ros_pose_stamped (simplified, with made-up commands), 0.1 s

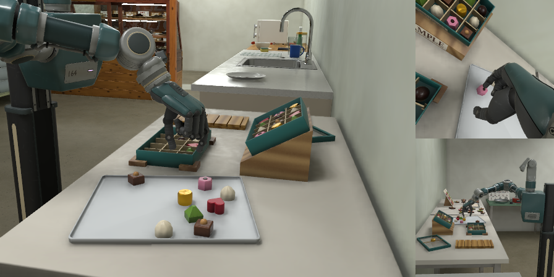R 586 -197 86, -1 1 -100, 97 22 -1, 27, tips 15 18 125, 15 76 126, 6 43 75, -10 41 66, -21 40 59. Base. Camera 992 -927 352, -42 86 -29, 90 44 3
pose: {position: {x: 0.5863, y: -0.1970, z: 0.0864}, orientation: {x: -0.623, y: -0.782, z: -0.002, w: 0.007}}
gripper: {position: 0.0268}
thumb: {thumb_x: 0.0146, thumb_y: 0.0181, thumb_z: 0.1247}
index: {index_x: 0.0152, index_y: 0.0765, index_z: 0.1257}
middle: {middle_x: 0.0064, middle_y: 0.0432, middle_z: 0.0746}
ring: {ring_x: -0.0095, ring_y: 0.0407, ring_z: 0.0663}
little: {little_x: -0.0215, little_y: 0.0396, little_z: 0.0592}
base: {forward: 0.0000, left: 0.0000, turn_left: 0.000}

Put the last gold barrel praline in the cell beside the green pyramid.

pose: {position: {x: 0.6119, y: -0.2438, z: 0.0817}, orientation: {x: -0.665, y: -0.747, z: -0.003, w: 0.002}}
gripper: {position: 0.0266}
thumb: {thumb_x: 0.0147, thumb_y: 0.0178, thumb_z: 0.1247}
middle: {middle_x: 0.0063, middle_y: 0.0431, middle_z: 0.0746}
ring: {ring_x: -0.0095, ring_y: 0.0408, ring_z: 0.0658}
little: {little_x: -0.0213, little_y: 0.0396, little_z: 0.0592}
